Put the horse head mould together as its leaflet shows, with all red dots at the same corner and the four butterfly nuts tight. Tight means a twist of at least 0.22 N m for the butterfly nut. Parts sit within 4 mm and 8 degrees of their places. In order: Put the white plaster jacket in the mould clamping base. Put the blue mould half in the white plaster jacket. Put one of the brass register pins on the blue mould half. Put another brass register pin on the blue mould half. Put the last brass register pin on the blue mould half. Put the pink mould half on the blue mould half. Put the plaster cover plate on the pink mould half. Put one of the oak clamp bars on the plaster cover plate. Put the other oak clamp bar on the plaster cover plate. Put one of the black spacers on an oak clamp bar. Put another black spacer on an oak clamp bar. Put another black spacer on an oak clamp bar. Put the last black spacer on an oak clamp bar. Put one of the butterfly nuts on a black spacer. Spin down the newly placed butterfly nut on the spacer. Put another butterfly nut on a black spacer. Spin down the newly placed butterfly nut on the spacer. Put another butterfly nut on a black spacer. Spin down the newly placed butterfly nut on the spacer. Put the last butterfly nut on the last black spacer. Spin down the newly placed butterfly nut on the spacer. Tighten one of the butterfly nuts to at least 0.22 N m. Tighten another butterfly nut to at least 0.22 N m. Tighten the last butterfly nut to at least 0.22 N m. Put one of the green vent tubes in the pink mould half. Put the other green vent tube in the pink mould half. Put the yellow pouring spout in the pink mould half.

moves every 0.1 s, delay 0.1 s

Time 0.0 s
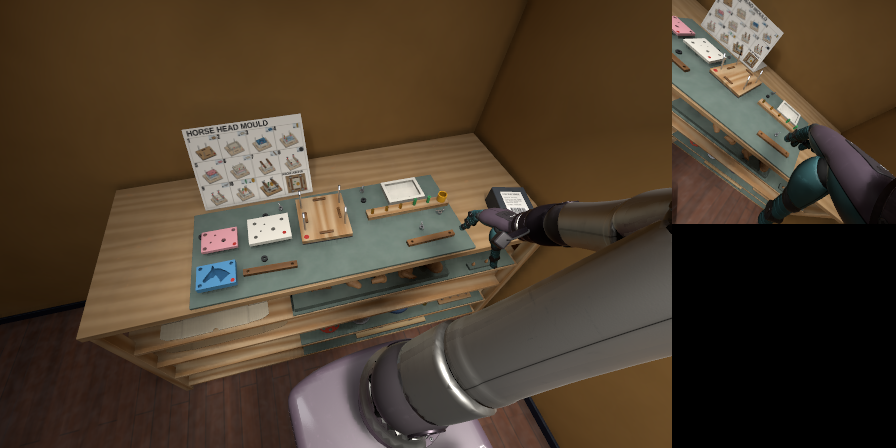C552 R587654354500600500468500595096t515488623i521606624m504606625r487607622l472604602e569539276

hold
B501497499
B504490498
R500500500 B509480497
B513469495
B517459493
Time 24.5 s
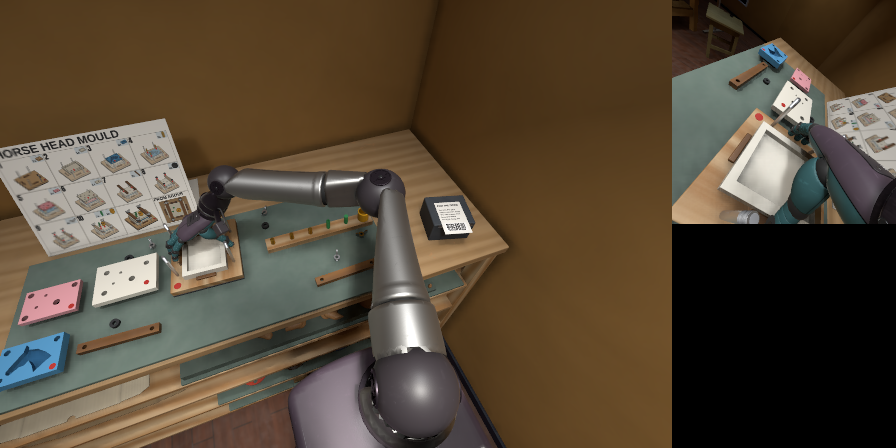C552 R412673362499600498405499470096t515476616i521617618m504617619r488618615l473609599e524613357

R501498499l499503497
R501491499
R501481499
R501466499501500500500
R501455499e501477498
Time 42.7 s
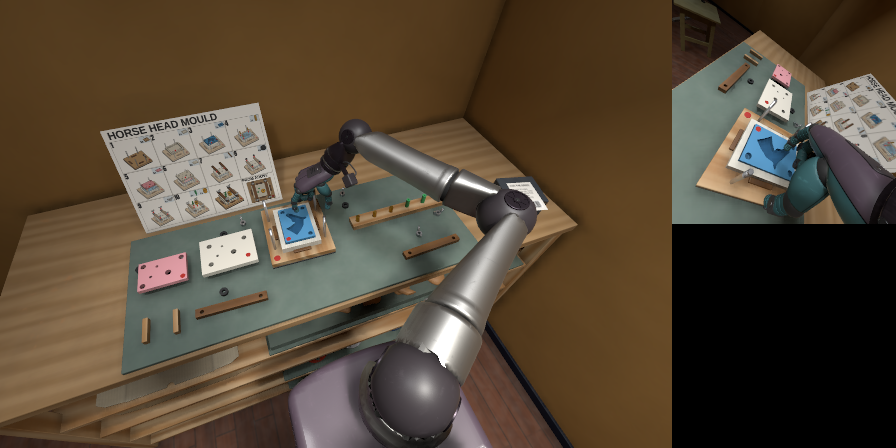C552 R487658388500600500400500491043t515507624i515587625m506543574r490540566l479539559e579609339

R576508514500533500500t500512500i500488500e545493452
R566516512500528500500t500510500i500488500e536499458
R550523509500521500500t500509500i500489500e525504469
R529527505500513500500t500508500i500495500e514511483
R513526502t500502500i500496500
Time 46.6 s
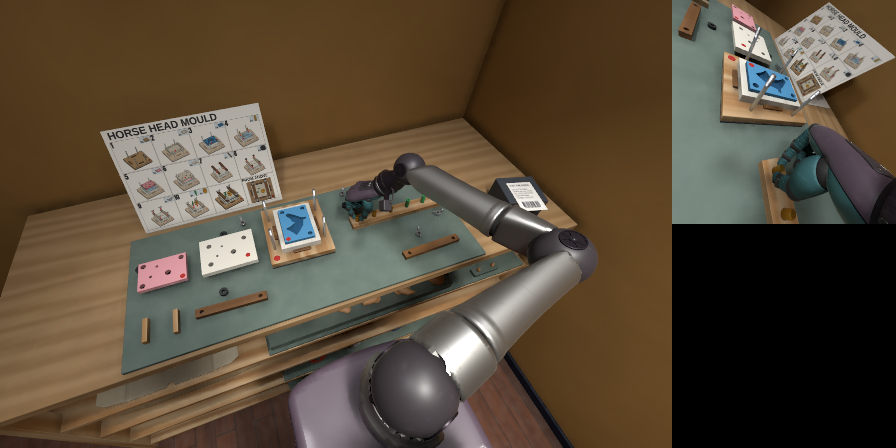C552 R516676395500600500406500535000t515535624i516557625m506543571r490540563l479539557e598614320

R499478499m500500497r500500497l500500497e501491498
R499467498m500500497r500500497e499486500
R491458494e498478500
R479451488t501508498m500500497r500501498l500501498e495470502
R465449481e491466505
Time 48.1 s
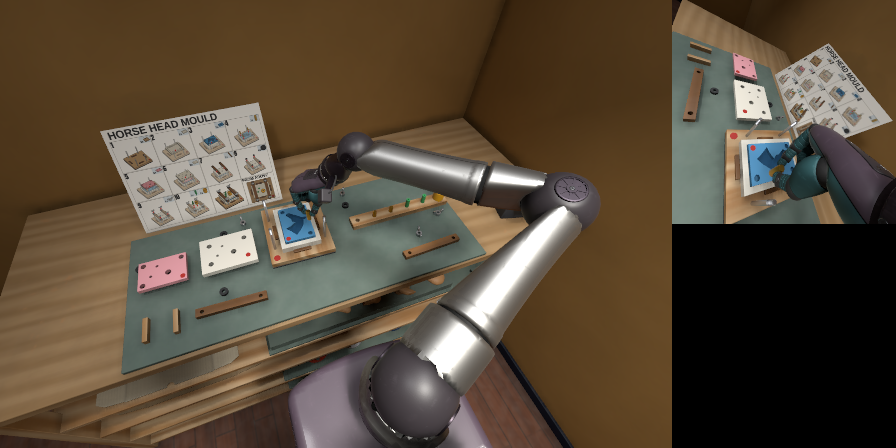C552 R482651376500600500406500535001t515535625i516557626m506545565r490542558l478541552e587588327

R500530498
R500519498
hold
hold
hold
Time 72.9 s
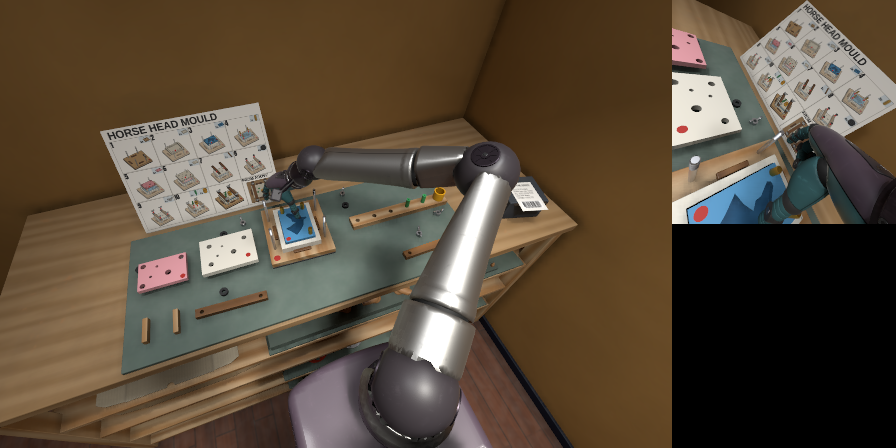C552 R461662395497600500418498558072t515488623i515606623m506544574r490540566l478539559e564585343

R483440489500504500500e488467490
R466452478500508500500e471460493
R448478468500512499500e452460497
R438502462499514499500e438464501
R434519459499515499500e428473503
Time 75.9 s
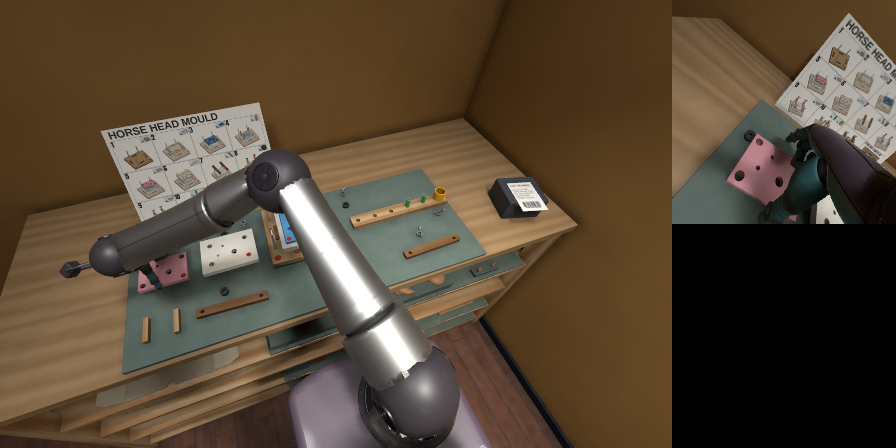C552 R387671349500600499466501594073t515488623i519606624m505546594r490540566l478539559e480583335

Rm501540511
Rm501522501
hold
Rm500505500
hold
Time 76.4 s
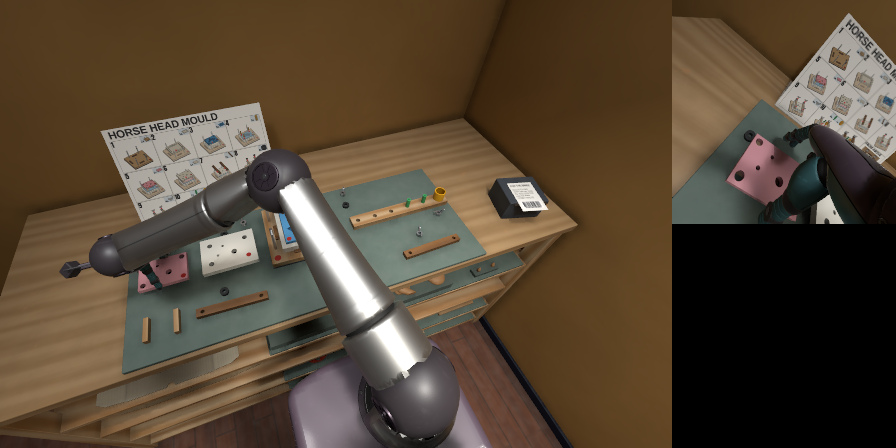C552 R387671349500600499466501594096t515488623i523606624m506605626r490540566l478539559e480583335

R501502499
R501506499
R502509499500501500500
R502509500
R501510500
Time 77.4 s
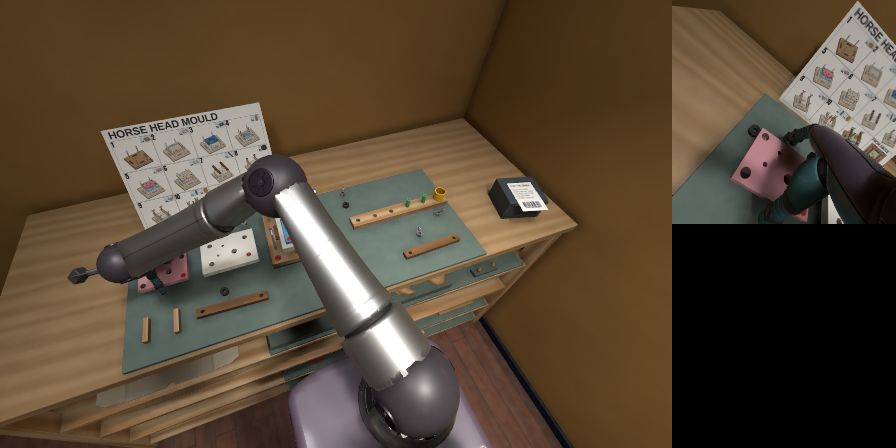C552 R387677349501600499467501594096t515488623i523606624m506607625r490540566l478539559e478586335

R501499500
hold
Rt500510501i500495501m500495500
hold
Ri500494501m500495500
Rt500506500i500495500m500495500
Rt500507500i500495500m500495500
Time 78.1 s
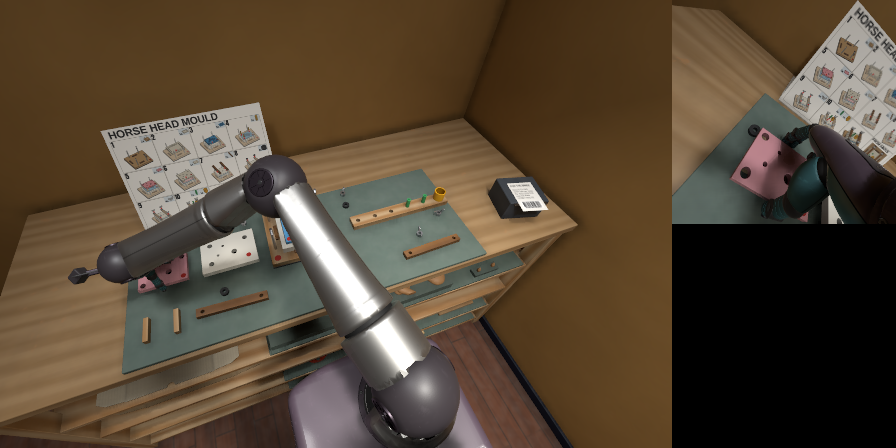C552 R387678349501600499467501594088t515497624i523599626m506601625r490540566l478539559e478586335

Rt500502501i500496500m500495500
Ri501500500m500495500
Rm500495500
Rt500507500i500498500m500499500
Rt500516500i499493501m500496500r500500498l500500498
Rt501524499i499489501m500492500r500500497l501500497
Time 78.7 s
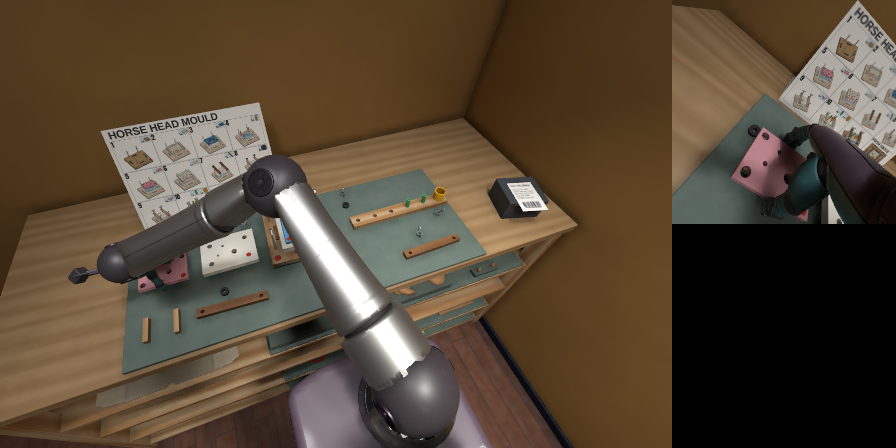C552 R387677349501600499467501594082t515499625i524596625m506596625r490540566l478539559e478586335

Rt501524499i499488501m500489500
R501495500i499487501m500488500r500500497l501501497
R501489500r500500497e503498501
R506480501500502500500l500500498e507492501
R515473505500507500500t501523499r500500497l500500498e512486502
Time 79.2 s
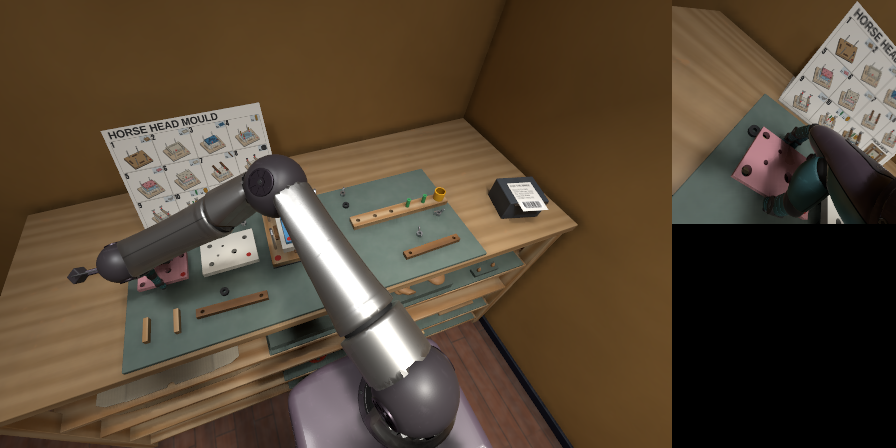C552 R387676349500600499467501594078t515502624i524596625m506596625r490540561l479540555e479585335

R528470510500514500500
R542470517500522500500i500488501r500501497l500501498
R553472521500528500500e526475503
R558473523500531500500e528477503
R560475524500532500500t500523499r500501498l500501498e528479503
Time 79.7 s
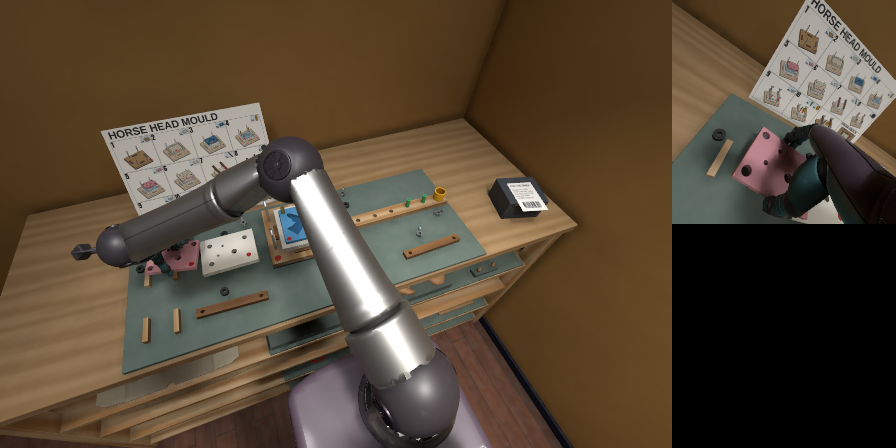C552 R399665354500600499489501599078t515502624i524596625m506596625r490541558l478541553e486577336

R560475524500532500500e528479501
R561475524500532499500e528480501
R561475524500532499500r499502499e528482500
R561475525500532499500e528483500
R561476525499532499500e528485499
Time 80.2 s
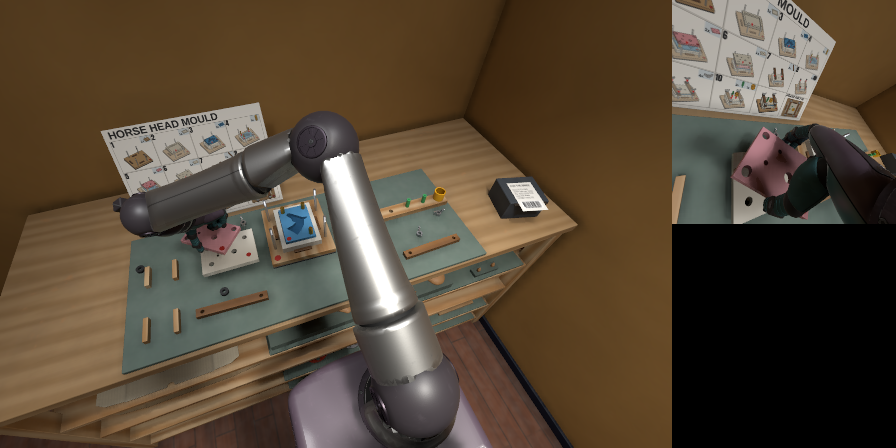C552 R424655365499600500534501594078t515502624i524596625m506596625r490542556l478542551e498568336

R561475525499533499500e528486499
R561476524499533500500e527487498
R560475524500533500500e527488498
R560476524500532499500e526489498
R560480524500532499500e524493499
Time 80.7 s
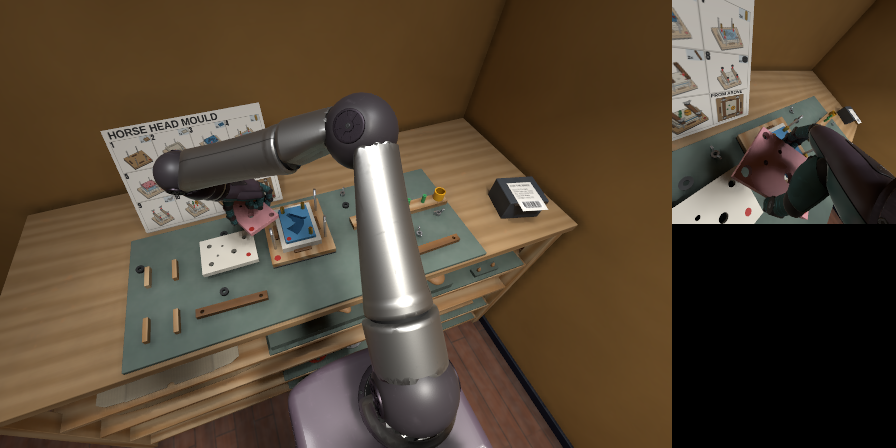C552 R449645375499600499574501568078t514502624i524596625m506596625r490543556l478542551e511561335

R559488524500531499500t502523499e522497502
R551502521500527500500e518504505
R534518513499518500500e510510509
R517528506e502514511
R506528502e498513510
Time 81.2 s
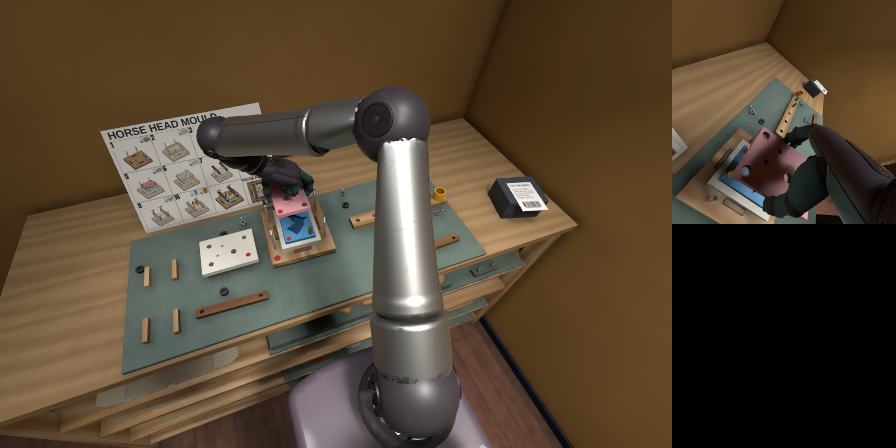C552 R470643385499600499595501532078t515502624i524596625m506596625r490543556l478542551e519560336

R502520500e497509508
R501510499e498505504
hold
hold
hold
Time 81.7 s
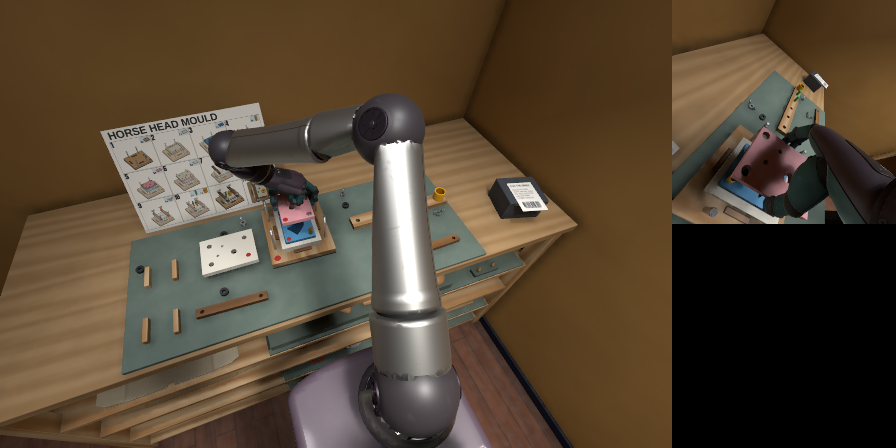C552 R472651385500600498595501530078t515502624i524596625m506596625r490543556l478542551e519564339

R501508499
R500516499
R499525499500500499500
R499528499
R499525499e494516510
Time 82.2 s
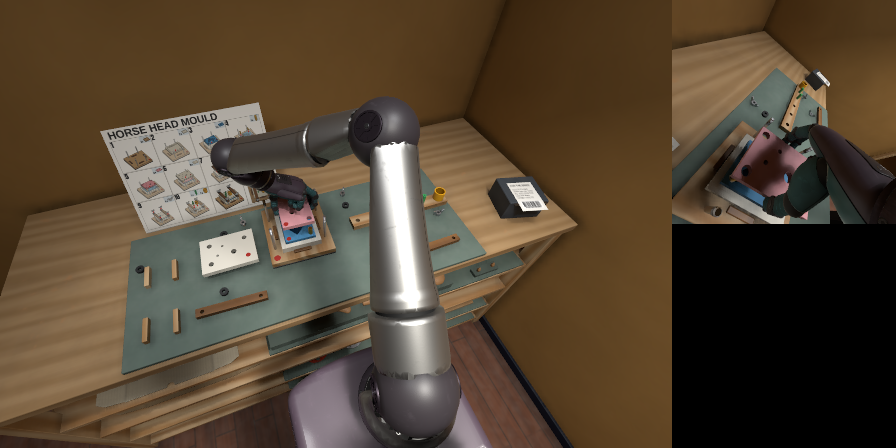C552 R471658385500600498595500530078t515502624i524596625m506596625r490543556l478542551e517567341

R500520499
R501515499
R502513499
R501514499
R501514499
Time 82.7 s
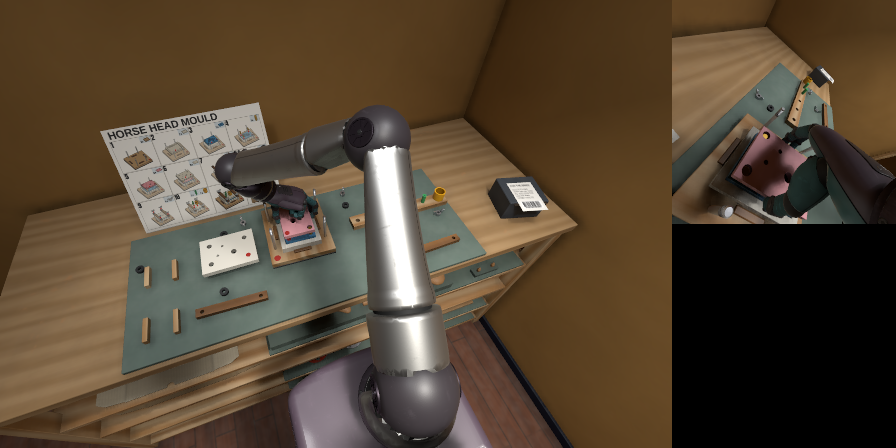C552 R471665385500600498595500530078t515502624i524596625m506596625r490543556l478542551e516570343

R501510500
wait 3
Rt501517500i499490501m500491500
Rt500506500i500497500m500497500
Rt500499500i500501500m500501500
Rt500497500i500503500m500503500
Rt500495500i500502501m500505500
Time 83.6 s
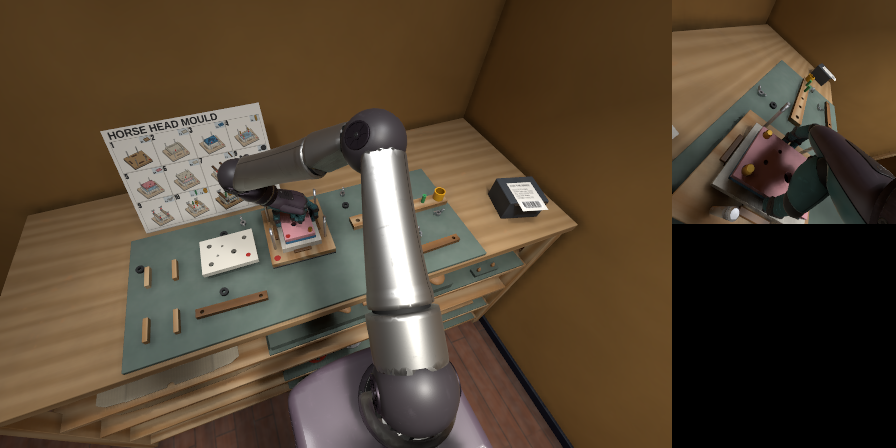C552 R471669385500600498595500530083t515500624i524598625m506598625r490543556l478542551e515572344

Rt500486498i500509499m500510500r500498504l500498504
Rt500488499i500507499m500508500r500499503l500499503
Rt500492499m500504500r500498507l501498506
Rr500500504
Rr500499503l500500503
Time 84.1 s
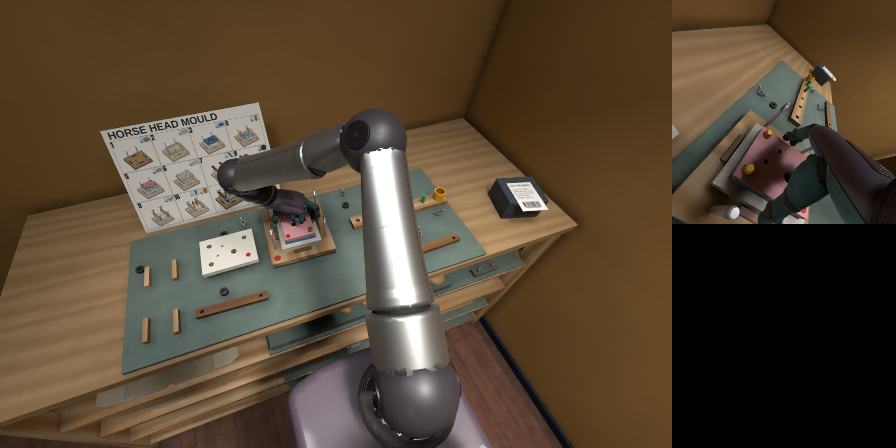C552 R471669385500600498595500530096t515487623i524606624m506607626r490541561l478540555e515572344

Rr500500502l500500502
R501499499r500500502
R501497499l501499502
R501488499r500500502l501500501
R501476499l501500501e504490495
R500458499500499500500r500499501e507481489
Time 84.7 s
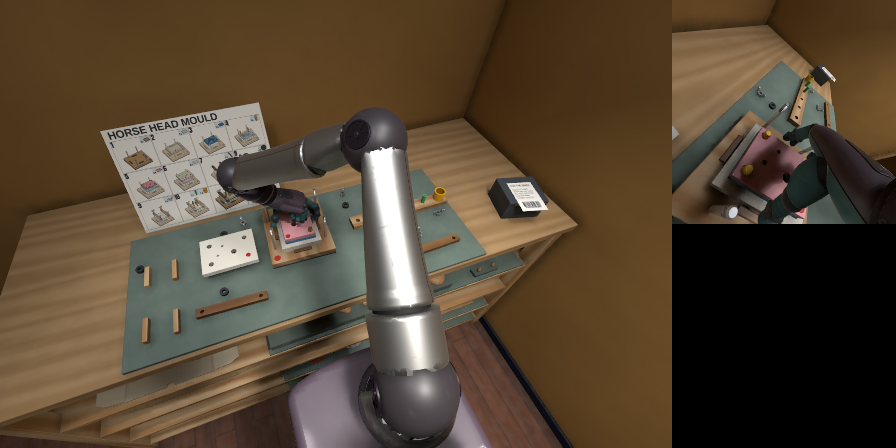C552 R471665385501600498595500530096t515488623i524606624m506606625r490541565l479539559e516571343

R497445498500496500500r500499501e508475484
R485447492500484500500e504473481
R471459485500471501500e501476482
R460478480501460501500e498482486
R455492479501456501500e497488490
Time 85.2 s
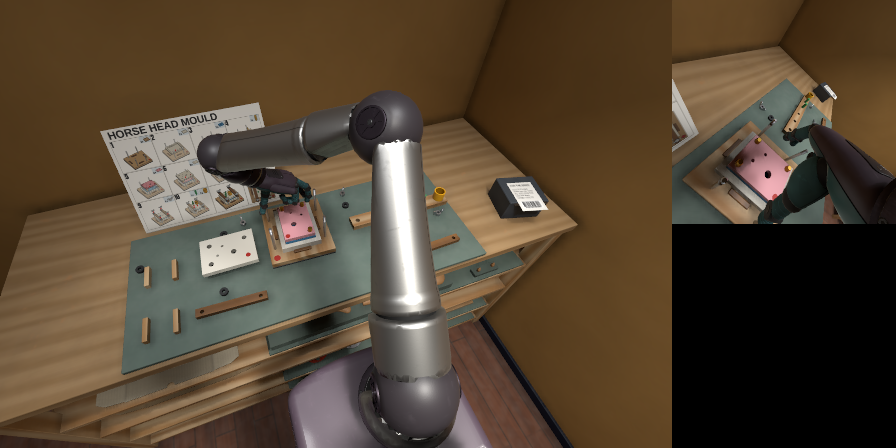C552 R463647381500600499584501555096t515488623i524606624m506606625r490540566l479539559e518560336

R455501479501454500500e497493494
R454504479501454500500e498496496
R455505478501454501500e499499498
R454506478500454501500e501501500
R455506478500454501500e502503503
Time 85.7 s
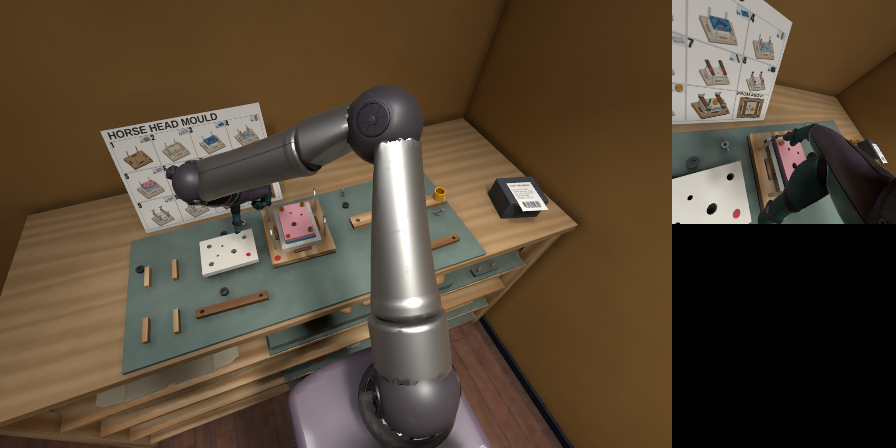C552 R444649373501600500531500595096t515488623i524606624m506606625r490540566l479539559e517559335

R455508479501454501500e501506506
R457518479501456501500e499513511
R461531481501460501500e495521516
R473543486500472501500e490526518
R486548492500485501500e488527517
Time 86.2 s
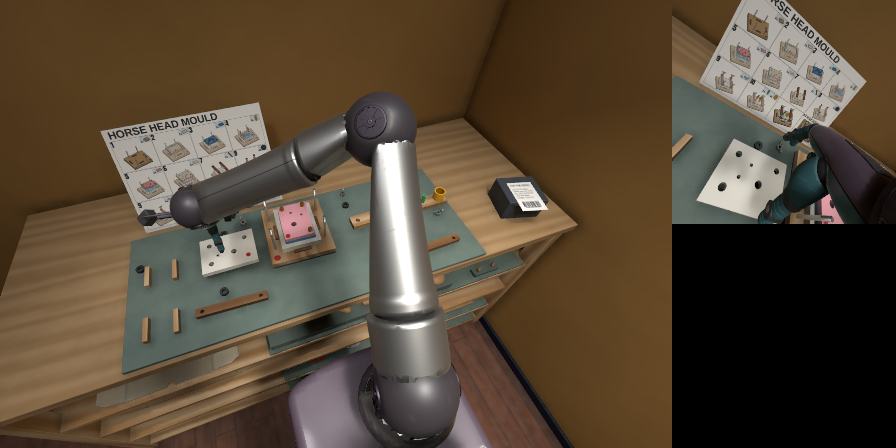C552 R426658365500600501471499596096t515488623i524606624m506606625r490540566l479539559e515565339

R496543497e489524514
R501533499500499501500
R502519500
hold
R502502500
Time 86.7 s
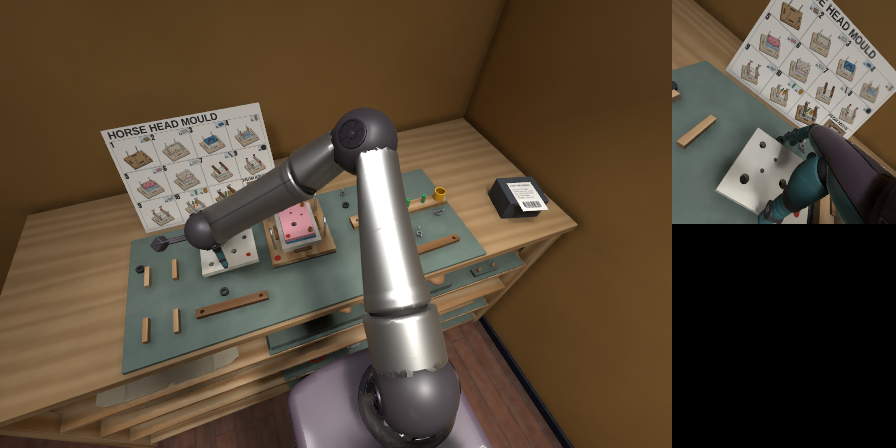C552 R425671364500600501467499594096t515488623i524606624m506606626r490540566l479539559e512571343

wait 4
R502499500
hold
hold
Rt500499500i499501500
Rt500494497i499508496m500504497r500500506l500499502
Rt500486492i498519489m499511493r499508526l500500517
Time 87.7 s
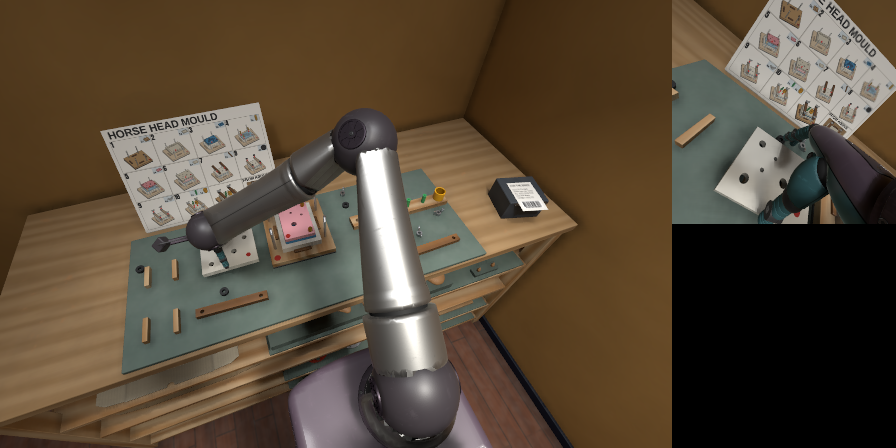C552 R425671364500600501467499594096t515487623i524606624m506606625r490540566l479539559e512572343

Rt502480487i498522485m498520487r497545548l497519540
Rt501481486m498520486r496578537l492561539
Rt499489491i499510491r498581513l490581511
Rt499495495i499504494m499506494r501548494l490566487
Rt499499498r502520491l498530483
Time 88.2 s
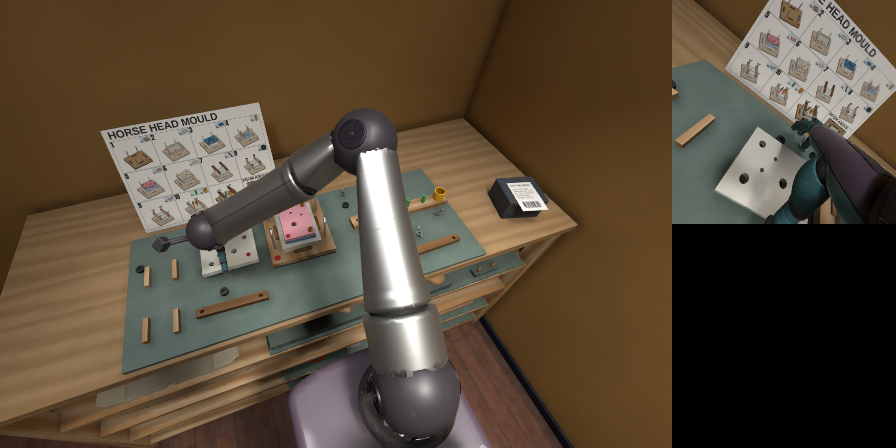C552 R425671364500600501467499594096t515464607i521629609m504630609r486623610l469614594e512572343

Rr501508495l501509491
R501501499t500507506i500489509m500488509r501498503l504496504
R501505499t500509508i500496504m500497503r500497503l502499501
R501508499t500507505i500496503m500498501r500495504l501499502
R501508500t500502502i500495504m500496504r500494504l501499501
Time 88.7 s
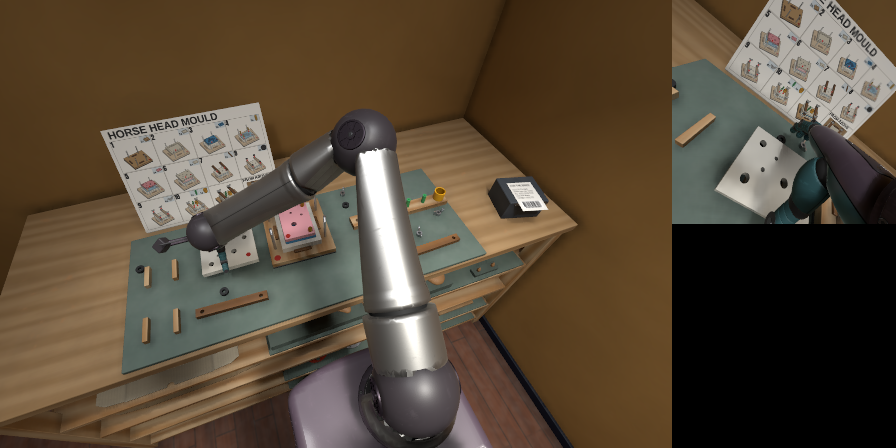C552 R425673364500600501467499594096t515471613i521624612m504625612r488625610l471620589e511572343

R501507499t500501500i500496504m500496504r500495504
R501508499r500495504l501496504
R501510499t500501501i500497502m500496503
R501511499t500501501m500497502
R501509500t500501501
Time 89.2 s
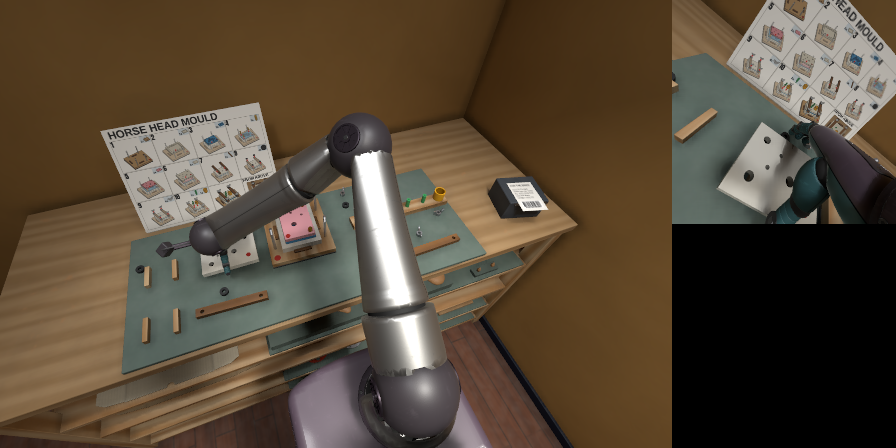C552 R425676364500600501467499594096t515473614i521619616m504620617r488619614l472616593e510574344

Rt500502501
Rt500505502i500496502m500498501
Rt500502501i501500500m500500499
Rm500500499
Ri500502499m500501500
Rt500501501i500495503m500496503r500495503l500495504
Rt500504503i500495503m500496503
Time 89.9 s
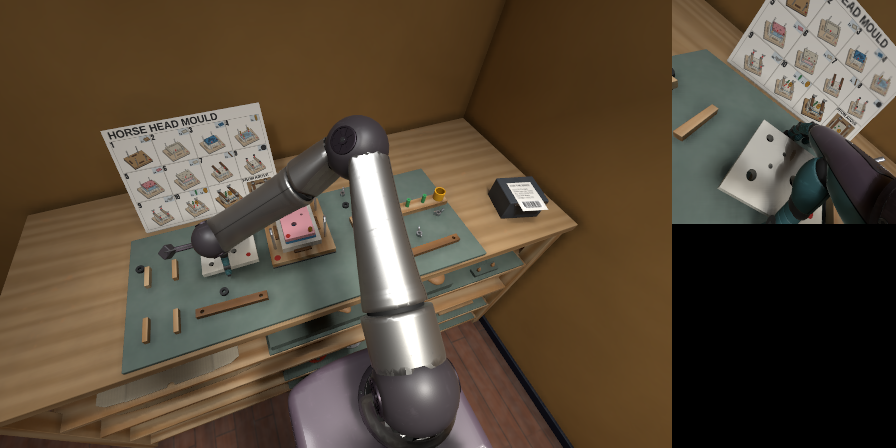C552 R425678364500600501467499594096t515476616i521617617m504618618r488619614l472616593e509575345

Ri500495503m500495503r500495503
Rt500504502i500496503m500495503r500495503l500495504
Ri500496503r500496503l500495504
Rt500502501i500495503m500495503r500496503
Rt500497498i500493503m500495502r500495502l500494504
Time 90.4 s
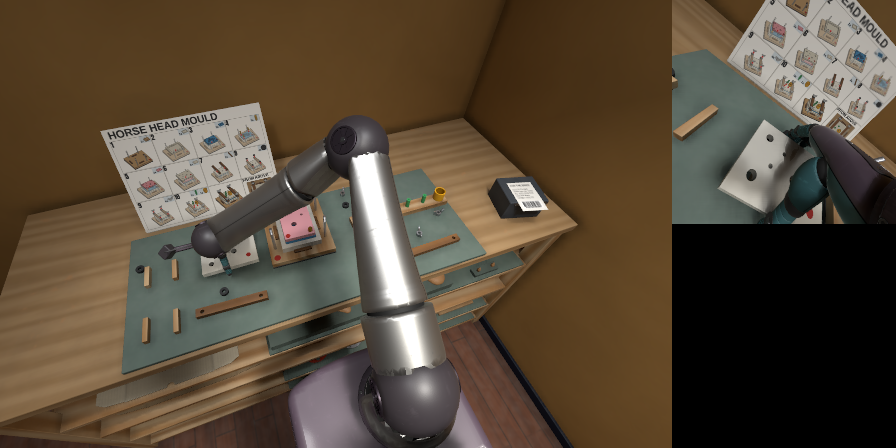C552 R425678364500600501467499594096t515481619i521611622m504611622r488611619l472608600e509575345

Ri500497501m500495502r500494502l500495503
Rm500496501r500494501
Rm500496501r500494500l500497502
Rt500499500m500494501r500499500l500499500
Rm500494500r500501500
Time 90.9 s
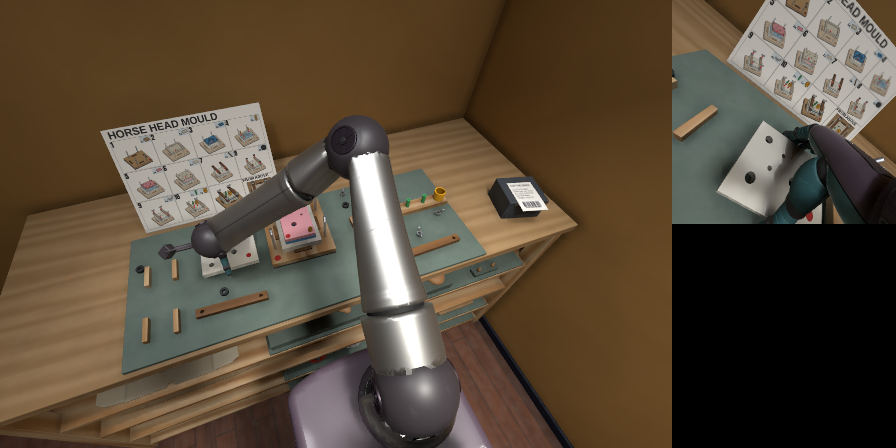C552 R425678364500600501467499594096t515478617i521608623m504605625r488604621l472602604e509575345

Rm500499500r500499500l500499501
Rt500507502i500497501m500499500r500498500l500501499
Rt500516506i500492503m500496501r500497501
R501499499t500526507i499486504m500492501r500495501
R501498500t500525506i499486503m500491501l500501500
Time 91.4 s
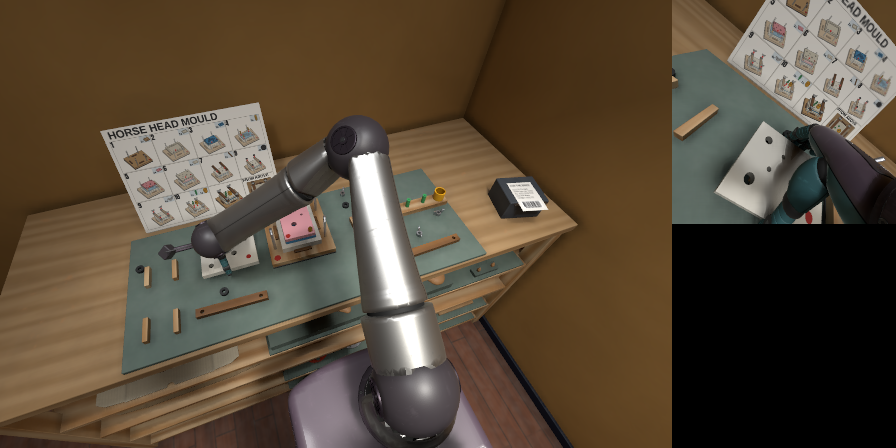C552 R425678364500600501467499594096t515481619i521605624m504603625r488603621l472599605e509575345

R501493500t500528505i499484504m500488500l500499501
R501484500t500526505i500484504
R501470500t498525504i500483504m501486500r500494501l500498501e509485494
R502457499i500481505e513478490
R503444500500501500500e516473486
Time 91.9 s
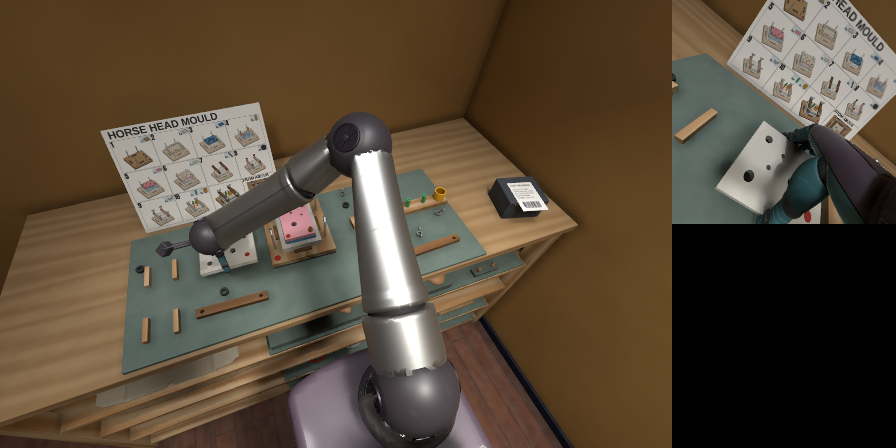C552 R425672364500600501467499594096t517484621i521606624m504603625r487603621l472599605e512571343

R505437502500504500500e517469482
R513438506500512500500t496524504e516470480
R523448510500521500500
R531465513500529499500
R535481516500534499500
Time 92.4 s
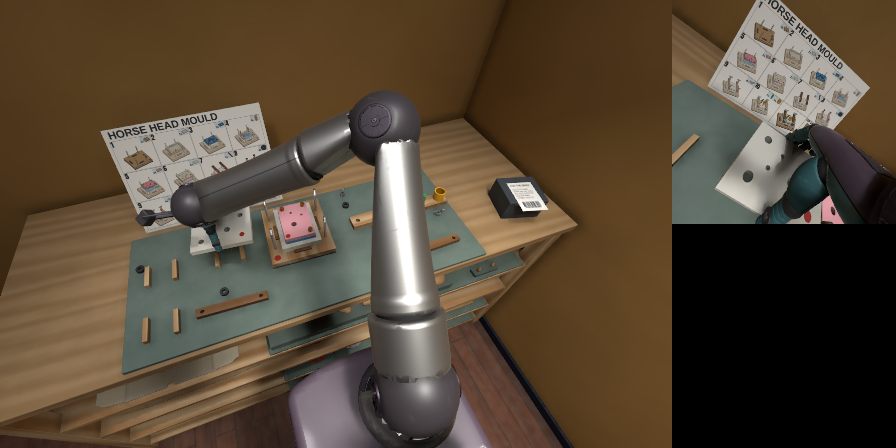C552 R428651366499600501478499598096t517483621i521606624m504603625r487603621l472598605e517561336

R537492517500536500500t495523503r501493501e498495496
R538497518500536500500
R539498518500536500500
R539498517500536499500
R538498517500536499500e497504503
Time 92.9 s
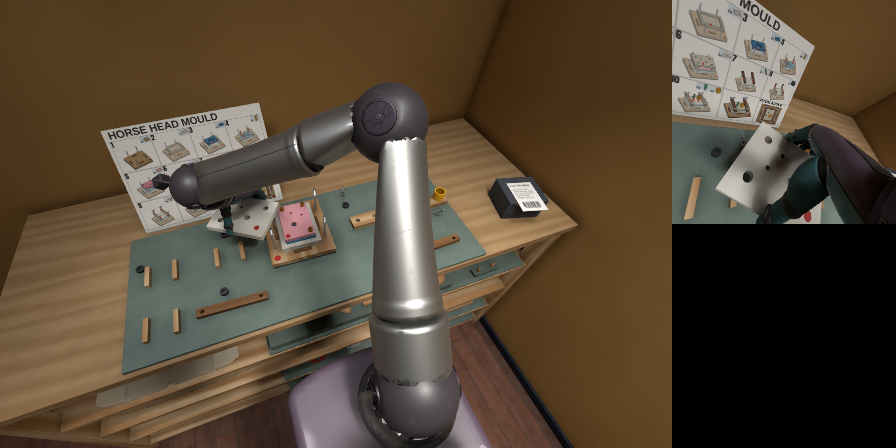C552 R443646373500600501529500596096t516484621i521606624m504603625r488603621l472598605e518557333

R538498517500536499500t494522503i500480505e498507505
R538498517500537500500e499508507
R538498517500537500500e500508507
R537498517500536500500
R536500516500534499500t495521503i499480505
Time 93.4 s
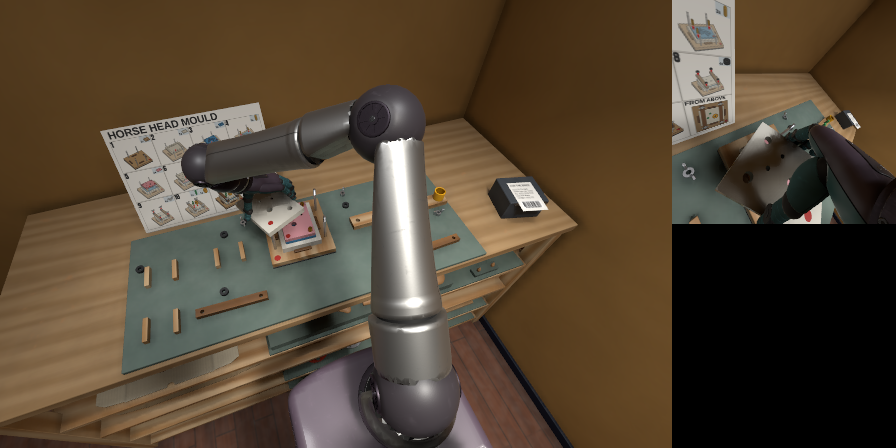C552 R459646381500600500574500567096t515483621i522606624m504604625r488603621l472598605e517559335

R532504514500530499500
R527508511500524499500
R517513507500516500500e501513510
R509515503t495520503m501485501r501492502
R503511501
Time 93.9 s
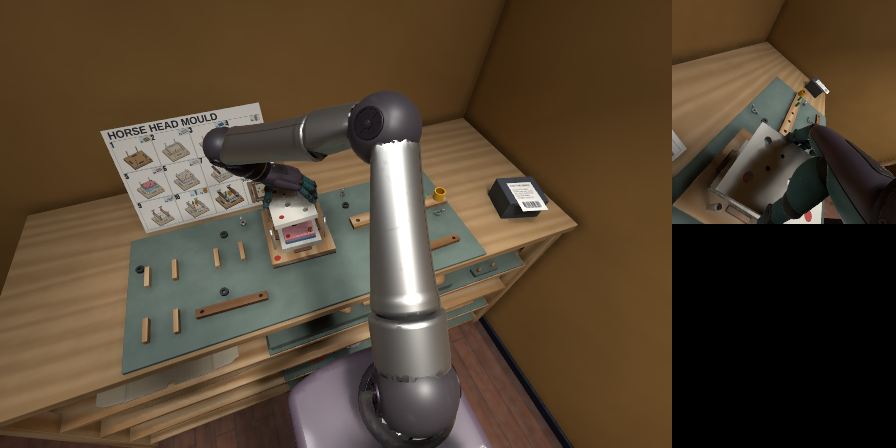C552 R471649387501600500595499531096t515483621i522606624m504604625r488603621l472598605e518564339

hold
hold
Rt495519503r500493502
hold
hold
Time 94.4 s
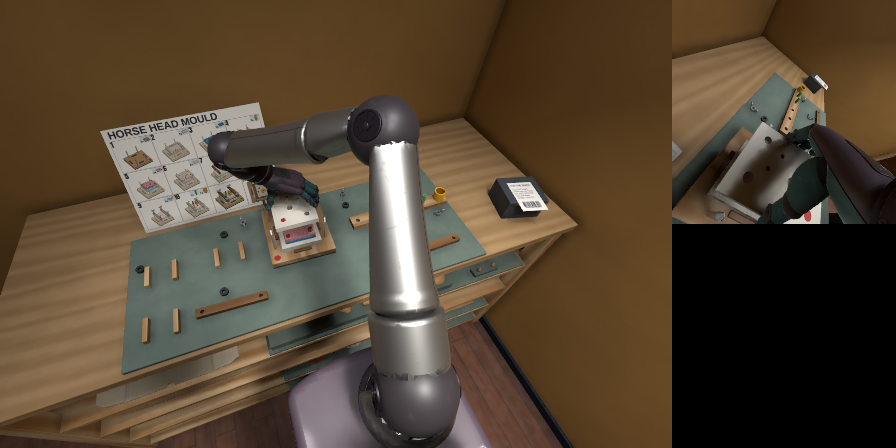C552 R471652387501600500595499530096t515483621i522606624m504604625r488604622l472598605e517565339

R502506499501500501500
R503515499501500502500
R505523500502500504500t496518503i499479505r500494501
R504525500502499504500
R503522499e504509507
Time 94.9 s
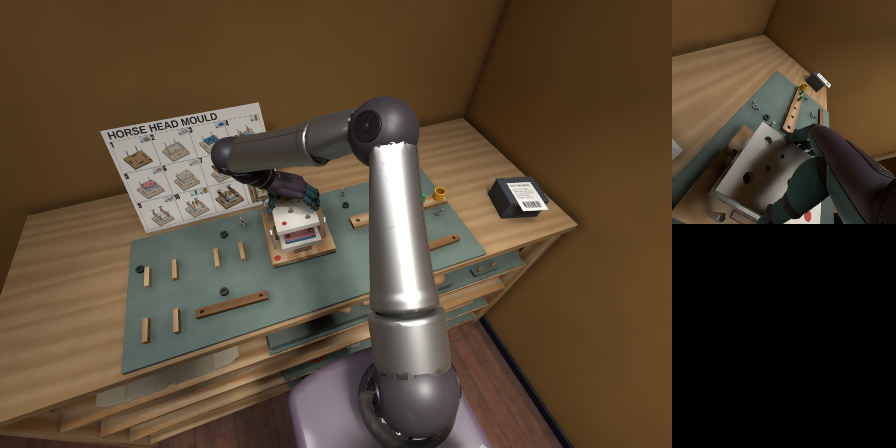C552 R472656387499600501595500530096t515483621i522606624m504603625r488604622l472598605e518565340

R502517499
R502513499
R501511499
R501507499t497519503
hold
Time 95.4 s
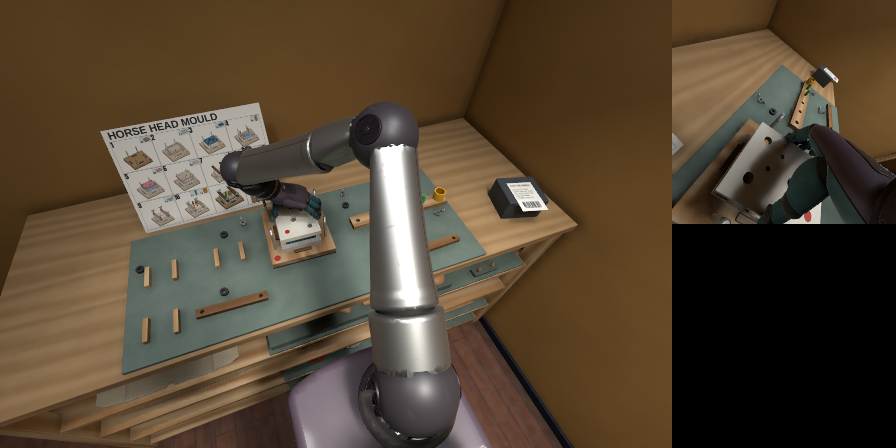C552 R472664387497600502595502531096t515483621i522606624m504603626r488603622l472598605e518569342

hold
hold
R501499500t498514503i499484504m500489501r500495501
Rt499505502i500495502m500496501r500498500
Rt500499500i500501500m500501500r500501500l500501500
Rt500497498i500505498m500504499r500504499l500503499
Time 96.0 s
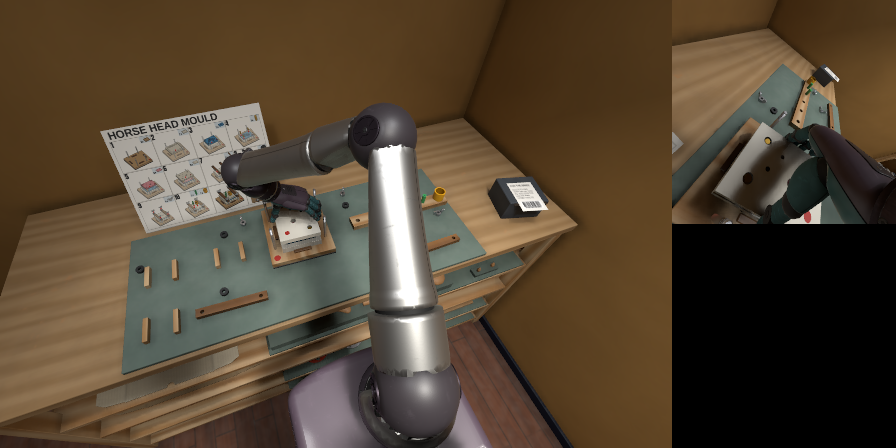C552 R472665387497600503595502531096t515479620i521605624m504603626r488603622l472599605e518569343

Rt500498498i500510496m500507498r500507498l500504498
Rt503493495i500512493m500513493r500510495l500513492
Rt499497497i500508494r500509495
Rt499499499i500505496r500508496l500509494
Rt499502501l500505496
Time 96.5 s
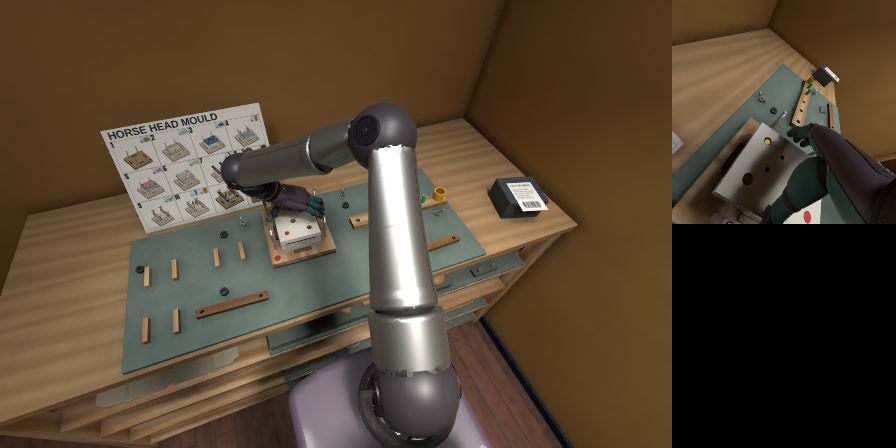C552 R472665387497600502595502531096t516474616i521616619m504616620r488614617l472610599e518569343

Ri500500499r500502499
Rt500501499l500502498
hold
R501499499
R501493499
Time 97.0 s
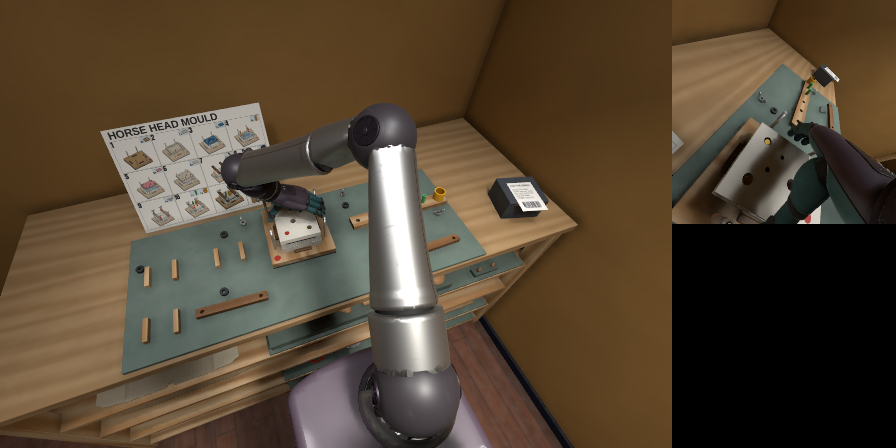C552 R472665387497600502595502531096t515477617i521616618m504617619r488617616l472614595e518569343

R501486499499500498500
R501480500498500497500
R500480500498501497500
R500486499
R500492499499500499500
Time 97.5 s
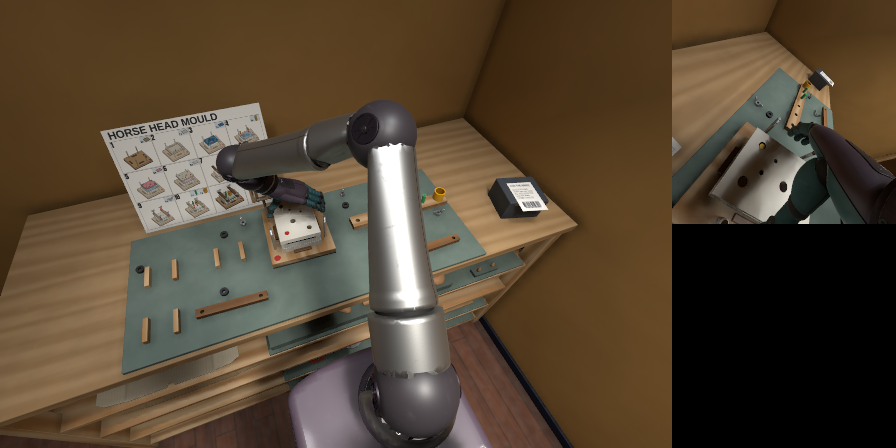C552 R472659387500600501595500530096t515477617i521616618m504617619r488617616l472614595e517567341

R501497499
hold
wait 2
Rt501501502i500499502m500499501r500499500
Rt502504503i501496503m501497502r500478504l500492506
Rt501507505i502492506m502493505r500440491l502463512
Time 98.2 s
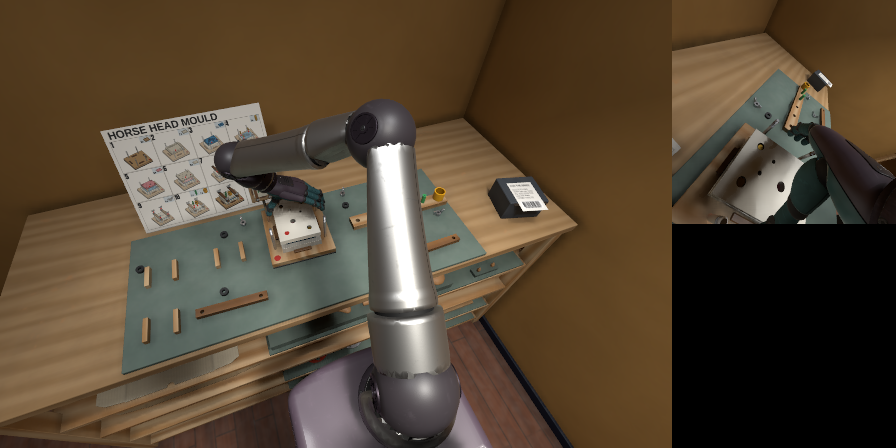C552 R472658387500600500595500530096t515477618i521616618m504617619r488616616l472614595e517567341

Rt500511505i502491505m502491505r502428462l506432495
Rt499507504i501493504r502449451l507434463
Rm501495502r502480460l505463456
Rr501497483l501491468
Rm500499501l500500492
